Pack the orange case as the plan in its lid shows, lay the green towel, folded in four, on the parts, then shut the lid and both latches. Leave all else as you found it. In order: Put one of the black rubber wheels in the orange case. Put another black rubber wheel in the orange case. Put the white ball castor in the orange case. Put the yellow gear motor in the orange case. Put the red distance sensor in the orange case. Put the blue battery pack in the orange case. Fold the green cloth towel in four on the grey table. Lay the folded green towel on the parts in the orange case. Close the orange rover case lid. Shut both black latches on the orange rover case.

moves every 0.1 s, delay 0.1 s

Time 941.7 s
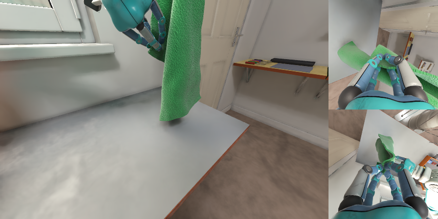C533 R511460330500600499405500469003t500492623i512500623m500508623r489500623e566425287 L492505330543562566465444575008t500511625i509500627m500489628r488500626e397472294 E500533

Lt500470479i454500466m500540461r538500468
Lt500468476i453500459m500541457r540500463
hold
Lm500542459
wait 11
R500499499501499500500 L499498499
R499499500501498500500 L497498499500500501500
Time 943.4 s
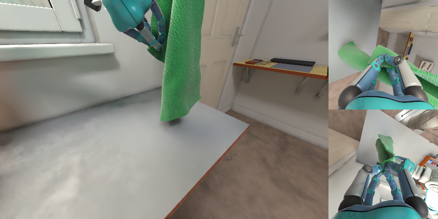C533 R511460330500600499405500469003t500492623i512500623m500508623r489500623e566425287 L492505330543562566465444575006t500509625i505500627m500490627r490500625e397472294 E500533

R499500502501496500500 L495497498500501502500
R498501504501495501500 L492496498500502503500
R498502505501493501500 L489494498500502504500
R498503505502491501500 L487493498500502505500
R497503506502490501500 L485492498499502507500
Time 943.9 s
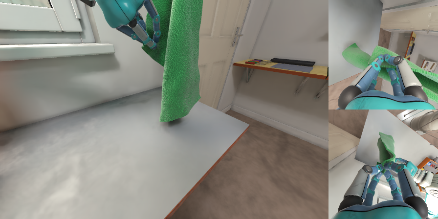C533 R511461333499600501408499461003t500492623i512500623m500508623r489500623e566426288 L489504330542564565470443576005t500509625i505500627m500490627r490500625e394470293 E500533

R497503508502489501500 L484490497498503508500
R496505509503487501500 L482487497497503509500
R496505510503486501500 L481486497496503510500
R496505510503485501500 L480484497495504511500e492475491
R496505510504485501500 L480482496494504512500
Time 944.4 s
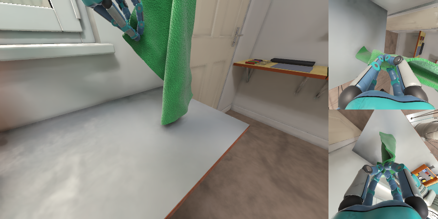C533 R509464338496600505419500441003t500492623i512500623m500508623r489500623e564430290 L479499329535572560482443580005t500509625i505500627m500490627r490500625e389461289 E500533

R495505510504485501500 L481480496493504513500
R496506510504485501500 L482479497492504514500
R496506511504485501500 L483477498492504514500
R496505511504485500500 L485477498492504514500
R495505510504485500500e495503502 L487478499491504514500
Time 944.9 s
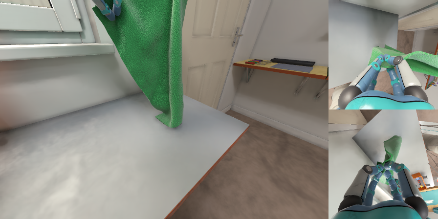C533 R506468344492599510439503421002t500492623i512500623m500508623r489500623e563433292 L469489327520586546502452588005t500509625i505500627m500490627r490500625e388449286 E500533

R496505510504486500500 L489479499490504514500
R497505509503487500500 L491481500490504513500
R497505508503488500500 L492482501491503512500
R497503507503489500500 L493484501492503511500
R497502506503490500500 L494486501492503510500
